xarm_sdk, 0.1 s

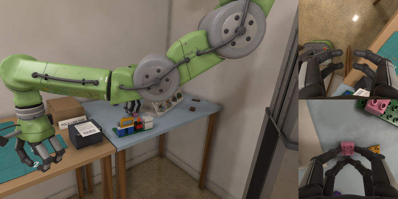R 591 -262 21, 0 0 -100, 24 97 0, 28, tips 19 -23 146, 18 21 146, -18 7 147, -18 -5 147. L 542 366 123, -1 0 -100, 100 -4 -1, 23, tips 19 19 130, 18 -20 130, -18 -19 131, -18 19 131. Base. Camera 126 629 467, 35 -88 -34, -92 -38 3
right.set_servo_cartesian([590.5, -262.3, 21.2, 179.8, 0.0, 166.0])
right.set_gripper_position(188)
right.move_thumb(18.6, -22.8, 146.3)
right.move_index(18.4, 21.0, 146.1)
right.move_middle(-18.4, 6.6, 146.7)
right.move_ring(-18.4, -5.3, 147.0)
left.set_servo_cartesian([541.6, 365.8, 122.8, -179.4, 0.1, 87.9])
left.set_gripper_position(155)
left.move_thumb(18.5, 19.3, 130.4)
left.move_index(18.4, -19.7, 130.2)
left.move_middle(-18.4, -19.0, 130.5)
left.move_ring(-18.4, 19.3, 130.7)
base.move(0.0, 0.0, 0.0)

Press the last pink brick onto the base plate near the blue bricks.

right.set_gripper_position(69)
right.move_thumb(18.6, 5.1, 133.3)
right.move_index(18.4, -16.9, 125.7)
right.move_middle(-18.4, -28.4, 120.8)
right.move_ring(-18.4, 31.2, 119.5)
left.set_servo_cartesian([541.6, 365.7, 122.8, -179.4, 0.2, 87.9])
left.set_gripper_position(153)
left.move_thumb(18.5, 19.4, 130.4)
left.move_index(18.4, -19.2, 130.3)
left.move_middle(-18.4, -18.8, 130.1)
left.move_ring(-18.4, 19.3, 130.0)
